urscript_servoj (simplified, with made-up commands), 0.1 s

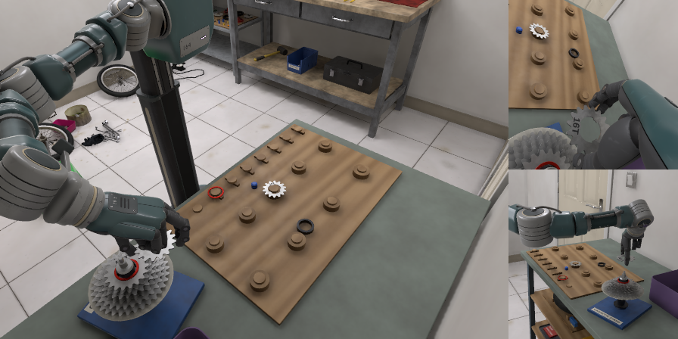R joints 60 81 -50 63 118 -83 -70, 477 -542 190, 2 3 -100, 65 76 3, 65, tips 15 8 124, 23 88 126, 6 88 125, -10 41 60, -21 41 54. Torso joints 713. Base. Camera 815 -719 653, -42 61 -67, 84 55 -4
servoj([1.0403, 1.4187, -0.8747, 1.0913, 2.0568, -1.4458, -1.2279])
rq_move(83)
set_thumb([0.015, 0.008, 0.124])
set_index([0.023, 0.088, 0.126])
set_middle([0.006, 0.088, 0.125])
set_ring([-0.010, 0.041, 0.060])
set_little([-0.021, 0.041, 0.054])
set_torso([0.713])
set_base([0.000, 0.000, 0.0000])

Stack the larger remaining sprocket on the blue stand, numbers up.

servoj([1.0060, 1.4596, -0.8663, 1.0023, 2.1095, -1.5394, -1.3738])
rq_move(122)
set_thumb([0.015, 0.012, 0.124])
set_index([0.023, 0.086, 0.126])
set_middle([0.006, 0.084, 0.125])
set_ring([-0.010, 0.041, 0.059])
set_little([-0.021, 0.040, 0.054])
set_base([0.000, 0.000, 0.0001])
